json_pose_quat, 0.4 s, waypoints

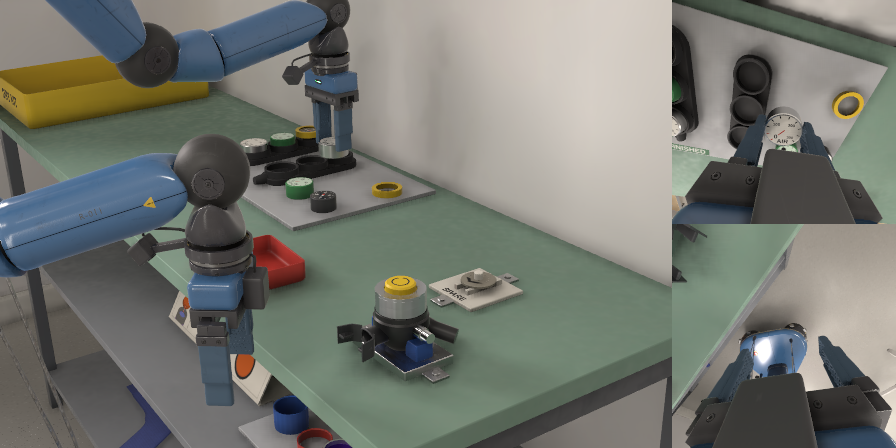R 475 -161 45, 0 0 -100, 0 -100 0, 94. L 506 540 84, 0 0 -100, 66 -75 0, 50. Base. Camera 709 -1014 564, -12 92 -38, 99 11 -4
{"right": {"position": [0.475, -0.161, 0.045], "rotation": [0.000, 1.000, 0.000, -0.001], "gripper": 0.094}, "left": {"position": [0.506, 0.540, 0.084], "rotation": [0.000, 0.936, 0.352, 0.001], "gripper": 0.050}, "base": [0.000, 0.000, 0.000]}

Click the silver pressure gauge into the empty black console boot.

{"left": {"position": [0.428, 0.543, 0.080], "rotation": [-0.002, 0.956, 0.295, 0.000], "gripper": 0.039}, "base": [0.000, 0.000, -0.001]}
